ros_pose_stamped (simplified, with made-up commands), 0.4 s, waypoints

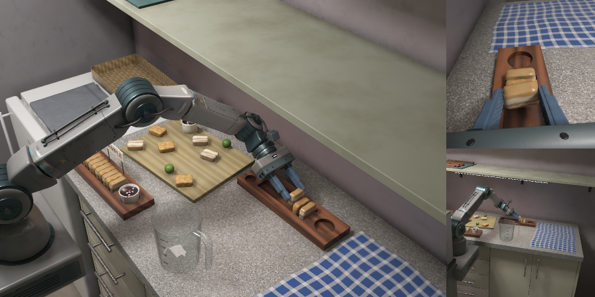R 710 -309 62, 4 -87 -49, -100 -5 0, 45. Base. Camera -56 -1026 979, 48 65 -60, 81 -59 0
pose: {position: {x: 0.7103, y: -0.3085, z: 0.0622}, orientation: {x: 0.623, y: -0.596, z: 0.368, w: 0.349}}
gripper: {position: 0.0451}
base: {forward: 0.0000, left: 0.0000, turn_left: 0.000}

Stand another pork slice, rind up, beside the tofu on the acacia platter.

pose: {position: {x: 0.7110, y: -0.3098, z: 0.0518}, orientation: {x: 0.607, y: -0.612, z: 0.359, w: 0.358}}
gripper: {position: 0.0447}
